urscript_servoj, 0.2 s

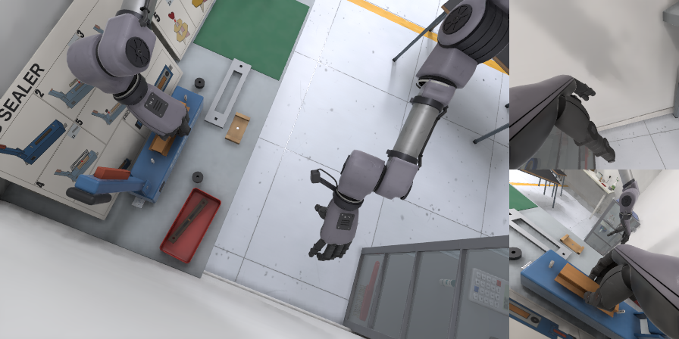R joints 1 36 85 73 -81 -84, 384 -407 83, 0 0 -100, 24 97 0, 19, tips 15 28 124, 22 62 125, 5 62 125, -12 42 56, -28 39 51. L joints 29 -16 35 148 31 -154, 568 -19 -4, 0 0 -100, -100 0 0, 96, tips 15 12 123, 26 -105 124, 5 -106 125, -16 -106 122, -40 -102 103. Torso joints 614. Base. Camera 674 -308 774, -29 14 -95, -10 98 18
servoj([0.0113, 0.6354, 1.4771, 1.2805, -1.4089, -1.4604]) # right
rq_move(204) # right
set_thumb([0.015, 0.028, 0.124]) # right
set_index([0.022, 0.062, 0.125]) # right
set_middle([0.005, 0.062, 0.125]) # right
set_ring([-0.012, 0.042, 0.056]) # right
set_little([-0.028, 0.039, 0.051]) # right
servoj([0.5031, -0.2819, 0.6149, 2.5750, 0.5378, -2.6830]) # left
rq_move(0) # left
set_thumb([0.015, 0.012, 0.123]) # left
set_index([0.026, -0.105, 0.124]) # left
set_middle([0.005, -0.106, 0.125]) # left
set_ring([-0.016, -0.106, 0.122]) # left
set_little([-0.040, -0.102, 0.103]) # left
set_torso([0.614])
set_base([0.000, 0.000, 0.0000])

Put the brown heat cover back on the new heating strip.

servoj([0.0148, 0.6292, 1.4662, 1.2754, -1.4080, -1.4688]) # right
rq_move(243) # right
set_thumb([0.016, 0.042, 0.121]) # right
set_index([0.021, 0.056, 0.123]) # right
set_middle([0.005, 0.055, 0.123]) # right
set_little([-0.027, 0.039, 0.052]) # right
set_base([0.000, 0.000, 0.0004])
